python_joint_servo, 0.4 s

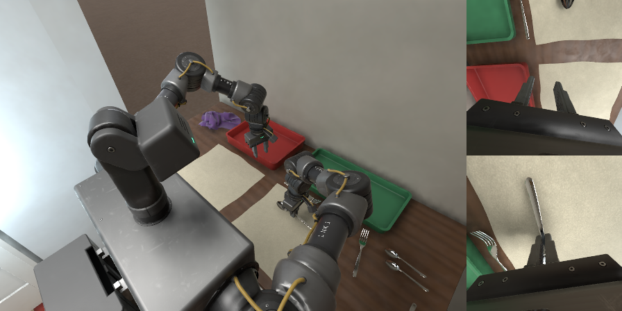R joints 82 -5 -113 68 -66 0 74, 524 -1 861, 0 0 -100, -100 -2 0, 6. L joints 108 25 -127 93 -59 11 -130, 583 237 1018, 9 0 -100, -95 29 -8, 40. Torso joints 823. Base. Camera 8 -310 1755, 45 58 -68, 73 -67 -9
right.servo_j([1.423, -0.094, -1.980, 1.185, -1.152, 0.006, 1.295])
right.gripper.move(0.006)
left.servo_j([1.891, 0.430, -2.209, 1.627, -1.021, 0.183, -2.261])
left.gripper.move(0.040)
torso.move(0.823)
base.move(0.000, 0.000, 0.000)

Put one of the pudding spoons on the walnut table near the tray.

right.servo_j([1.385, -0.104, -2.000, 1.140, -1.124, -0.007, 1.267])
right.gripper.move(0.005)
left.servo_j([1.851, 0.425, -2.197, 1.590, -1.015, 0.152, -2.163])
